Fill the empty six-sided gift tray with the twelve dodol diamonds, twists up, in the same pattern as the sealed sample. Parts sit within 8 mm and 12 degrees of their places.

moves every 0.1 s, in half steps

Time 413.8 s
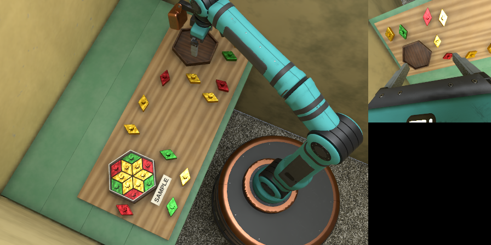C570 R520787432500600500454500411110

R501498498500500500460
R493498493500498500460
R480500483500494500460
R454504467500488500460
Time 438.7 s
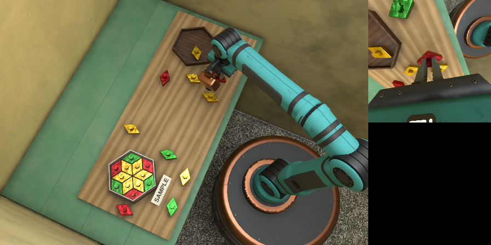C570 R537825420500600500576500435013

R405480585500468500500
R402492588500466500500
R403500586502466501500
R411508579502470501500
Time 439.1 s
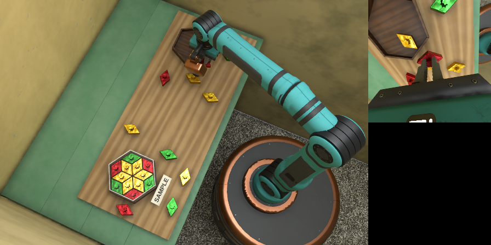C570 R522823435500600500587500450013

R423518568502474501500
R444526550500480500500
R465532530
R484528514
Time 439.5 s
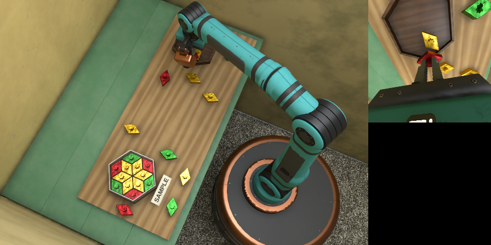C570 R511827444500600499592499462013

R495520504502498501500
R500512500
hold
R501502498
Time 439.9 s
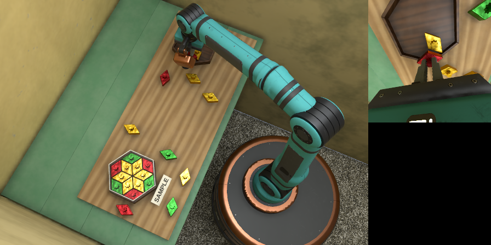C570 R510830445500600500593500462013

hold
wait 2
R499498497
R499502497
R501506498
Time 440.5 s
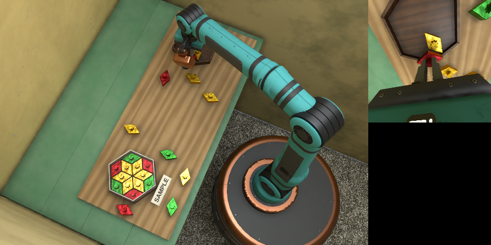C570 R510830445500600500593500462013

R502510497
R502512497
R502512497
R501512498
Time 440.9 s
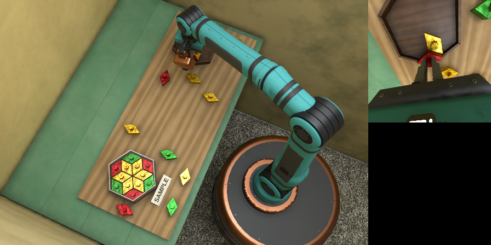C570 R510833445500600500593500462013

R501512498
R501512498
R501512498
R501512498500500500517
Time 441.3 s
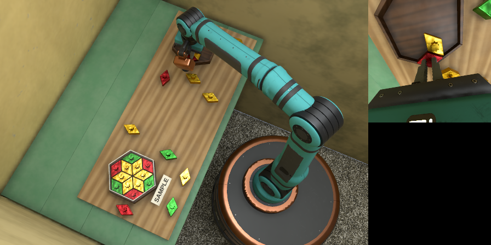C570 R510835445500600500593500462013

R501508498
hold
hold
hold
hold
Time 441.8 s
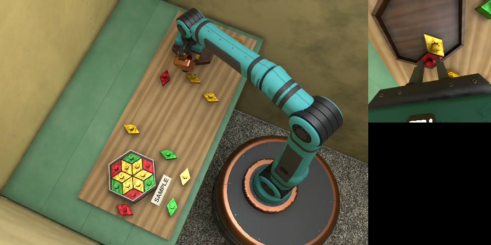C570 R510837445500600500593500462030

R501484498
R501470494
R504454482500504500500
R506450464500508500500
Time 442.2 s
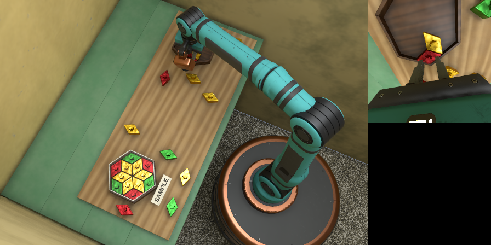C570 R510833445500600500593500462030

R511456436500514500500
R514470412500520500500
R516484404500522500500
R516496409500520500500
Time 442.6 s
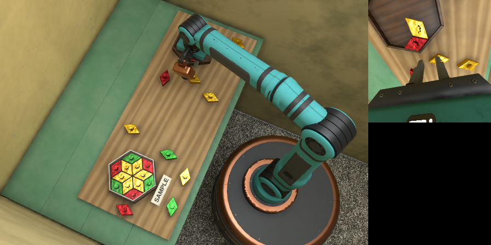C570 R512828431500600500588500452030

R512506427500516500500
R509512447500512500500
R505514468
R503510483
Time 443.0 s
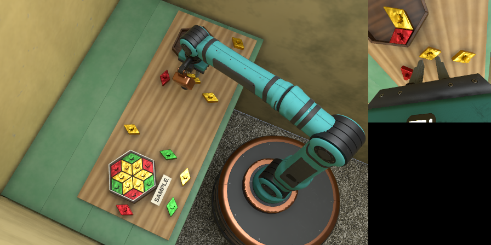C570 R514830423500600500584500446030

hold
R502502497
hold
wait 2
R502508501
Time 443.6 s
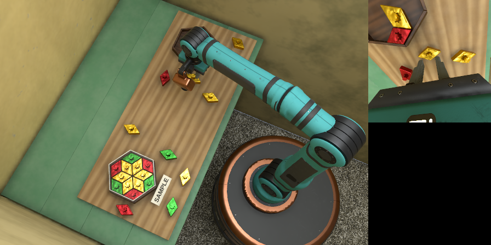C570 R514830422500600500584500446030

R503520502
R505532503
R503538502
R502534501
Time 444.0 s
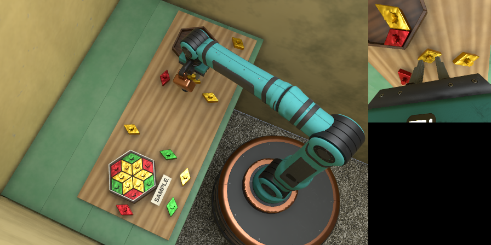C570 R514835423500600500584500446030

R501526498
R501514498
hold
hold
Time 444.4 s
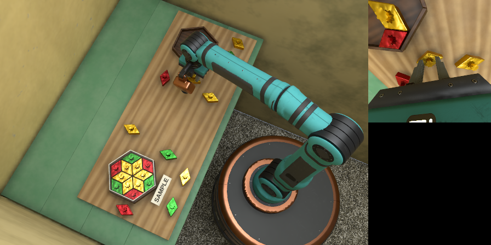C570 R514839423500600500584500446030

R501498498499500502481
hold
hold
hold
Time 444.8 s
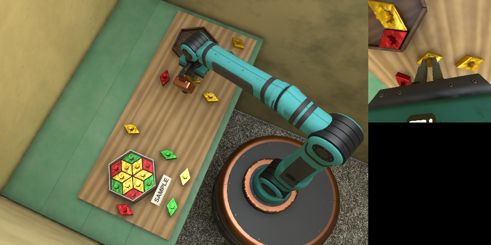C570 R514839423500600499584500446013

hold
R501498498500500500497
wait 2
R501482498
R502464501
R501440510502498501500
R498426522
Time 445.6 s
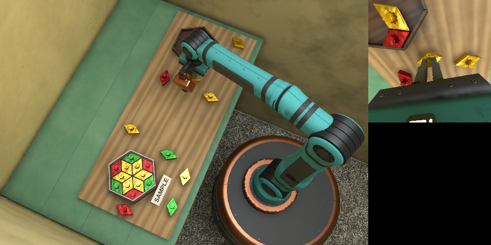C570 R514834423500600500584500446013

R492428551500494500500
R488438582500490500500
R483460607501486498500
R482478621501484498500
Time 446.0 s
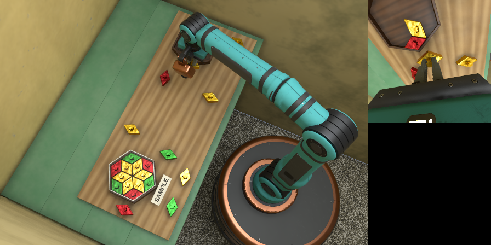C570 R512824434500600500587500451013

R482490625501484498500
R481500622500484500500
R483508612500486500500
R485518597502488501500
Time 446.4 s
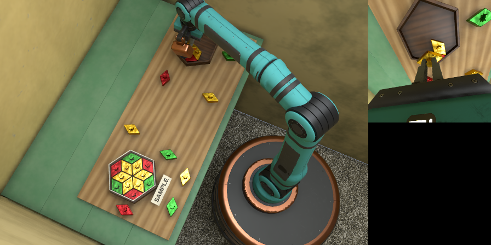C570 R509824455500600499591500459013

R490526569
R494532541502494501500
R498526518
R499520506
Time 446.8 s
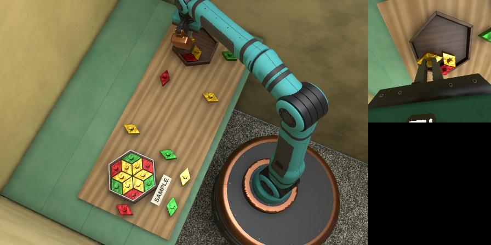C570 R508828464500600499593500462013

R500510500
R501506498
hold
hold
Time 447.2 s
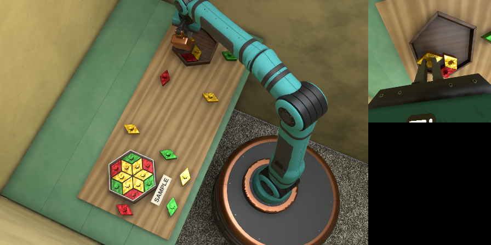C570 R508830465500600500593500463013

hold
hold
R499500497
R500504496
R500508496
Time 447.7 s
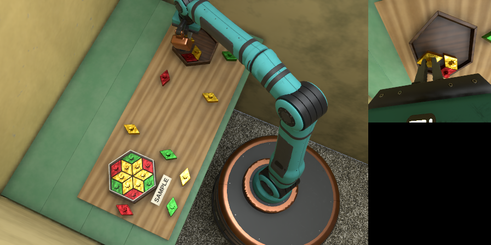C570 R507831464500600500593500463013

R502510497
R501510498
R501512498
R501512498
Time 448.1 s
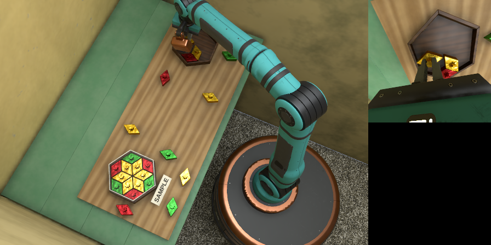C570 R508834464500600500593500463013

R501512498
R501512498
R499512497
R499510497501500498517
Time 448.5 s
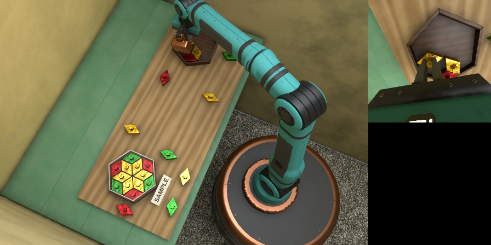C570 R508836465500600500593500463013

hold
hold
hold
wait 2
R502480497
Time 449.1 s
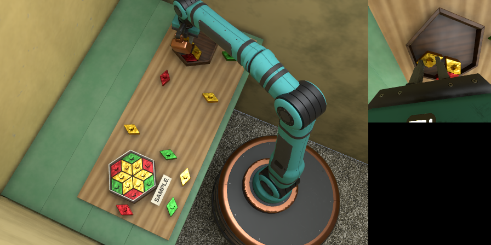C570 R507837464500600500593500463030

R505462491
R512448470500502500500
R521446443
R534458410500504500500
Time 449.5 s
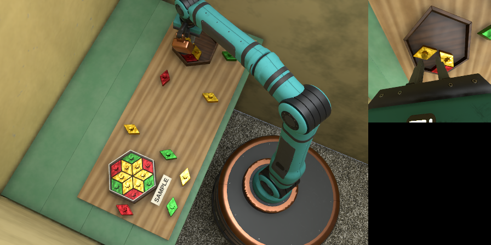C570 R509829459500600500592500462030

R544474386500506500500
R550488373
R551494367500506500500
R552496365500506500500
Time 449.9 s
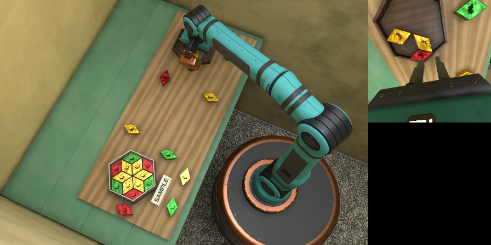C570 R516827442500600500591500459030

R552498365499506502500
R550498364499506502500
R551500367
R547500374498506499500
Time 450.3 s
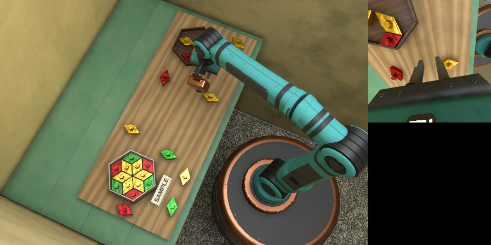C570 R525827417500600501590501456030

R544504386
R535508409498504499500
R527512432
R517510461
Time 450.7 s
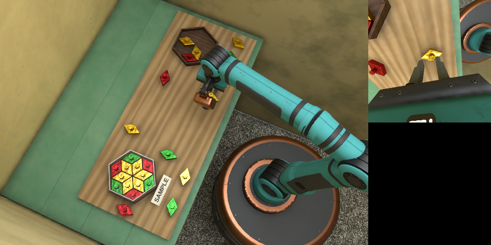C570 R531829403500600500589500454030

R509508482
R504506493
hold
hold
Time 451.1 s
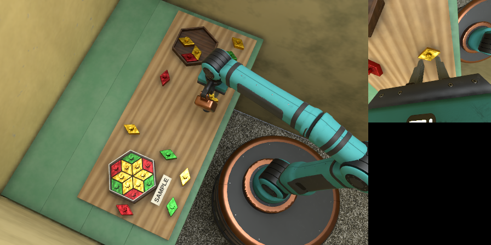C570 R531830401500600500589500454030

R501498498
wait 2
R500508500
R499520502
R501532503500498500500
R502538501
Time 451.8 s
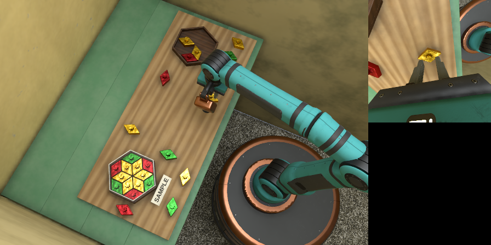C570 R531833402500600500589500454030

R503534499
R501526498
hold
R500506500
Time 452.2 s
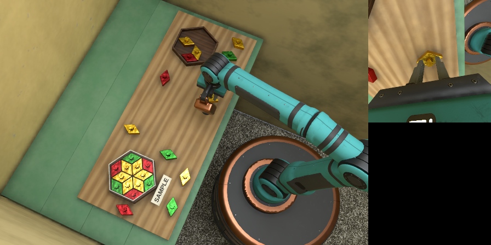C570 R531838402500600500589500455030

hold
R503500499500498500481
hold
hold
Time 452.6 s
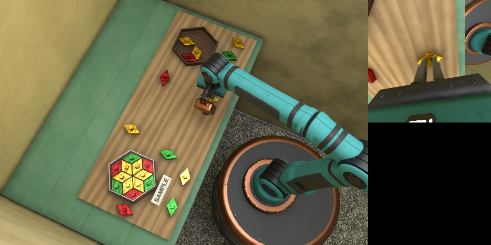C570 R531839402500600500590500455013

R501498498
hold
R501498498502500501497
hold
hold
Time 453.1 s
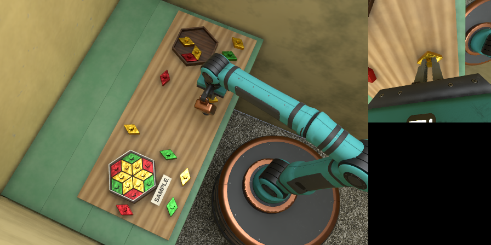C570 R531839402500600500590500456013

hold
hold
hold
R502498501
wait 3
R501482498
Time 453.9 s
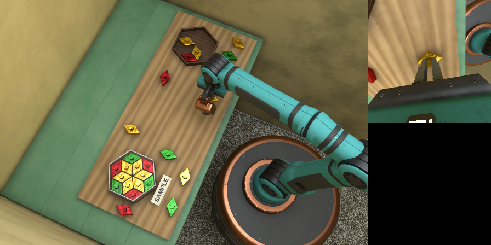C570 R531839402500600500590500456013

R502464501500502500500
R498438511500506500500
R495424527500512500500
R487426555500522500500
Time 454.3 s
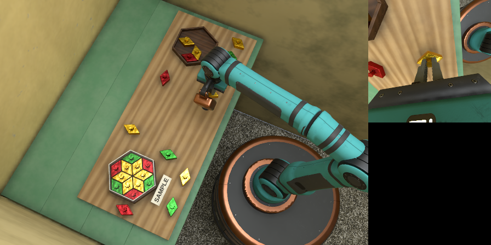C570 R531831403500600500588500453013

R482440583500534500500
R477462603500542500500
R476480612500546500500
R476490612500546500500
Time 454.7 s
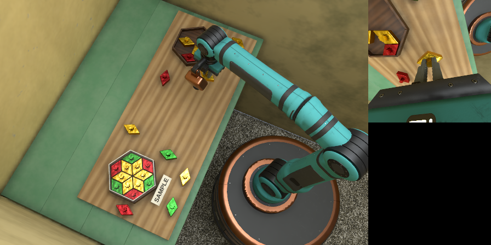C570 R527823421500600500574500433013

R478496613500546500500
R475498614502546501500
R475498614502546501500
R475498614502546501500
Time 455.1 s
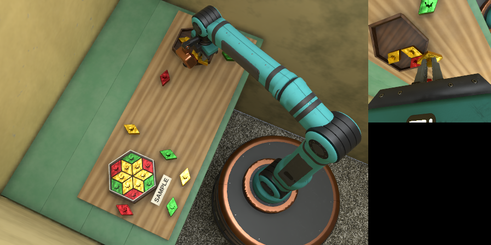C570 R522823440500600499554500416013

R476498612503546499500
R476500612501546498500
R474502611501546498500
R476510605502542501500
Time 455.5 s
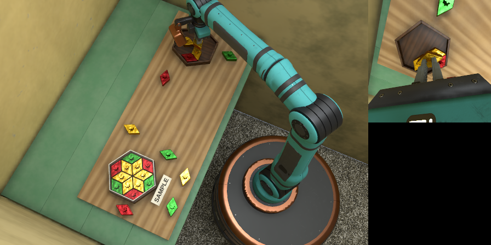C570 R518823459500600499530499405013

R479518595502538501500
R485526571502528501500
R490532543502520501500
R495528520
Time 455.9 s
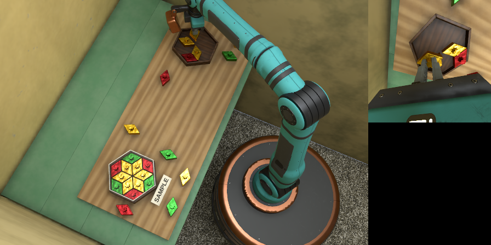C570 R516828470500600499514499401013

R499520506
R500510500
R501504498
hold
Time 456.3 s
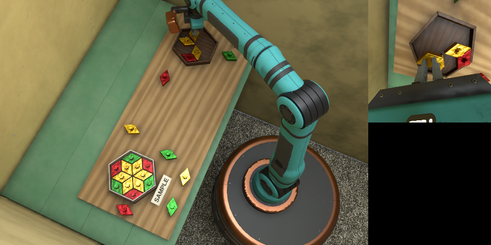C570 R515830471500600500514500401013

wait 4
R500498496
hold
R500496496
hold
hold
R501500498
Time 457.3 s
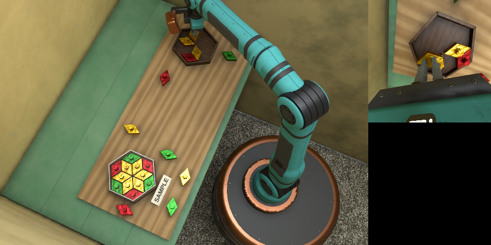C570 R515830471500600500514500401013

R502504497
R502508497
R500510496
R499512497
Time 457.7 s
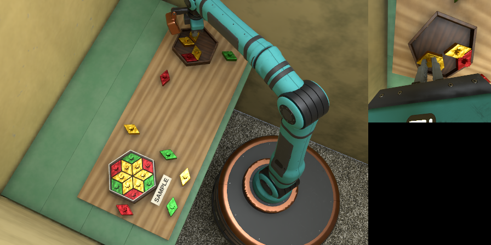C570 R515832470500600500514500401013

R499512497
R501512498
R501510498
R501512498
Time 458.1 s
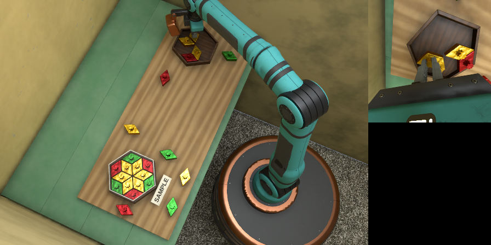C570 R515834470500600500514500401013

R501512498
R502510497500500500517
hold
hold
